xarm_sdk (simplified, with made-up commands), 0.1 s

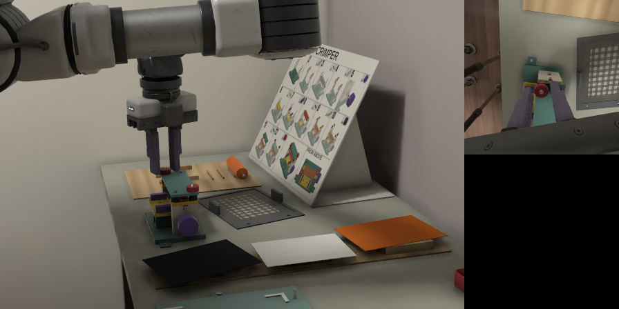R 453 323 819, -1 0 -100, 90 44 0, 27. Base. Camera 429 -958 1191, 10 96 -27, 99 -12 -3
arm.set_servo_cartesian([453.1, 323.2, 819.3, -179.8, -0.4, 116.1])
arm.set_gripper_position(209)
base.move(0.0, 0.0, 0.0)

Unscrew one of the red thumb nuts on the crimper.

arm.set_servo_cartesian([453.1, 323.1, 820.2, -179.8, -0.4, 85.1])
base.move(0.1, 0.0, 0.0)
